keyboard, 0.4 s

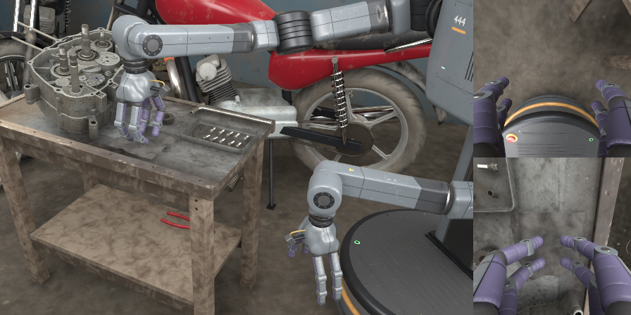R -238 559 1041, 0 100 0, -44 0 -90, 29, tips 22 -25 175, 22 23 174, -22 23 174, -22 -23 174. L 220 872 857, 0 100 0, -33 0 94, 151, tips 22 88 176, 22 -88 176, -22 -88 176, -22 88 176. Camera 1248, 1 52 86, 100 -2 0

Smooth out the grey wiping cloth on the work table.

R> d1 f7 w1 z6 thumb 0 -1 1 index 0 3 1 middle 0 3 1 ring 0 -3 2
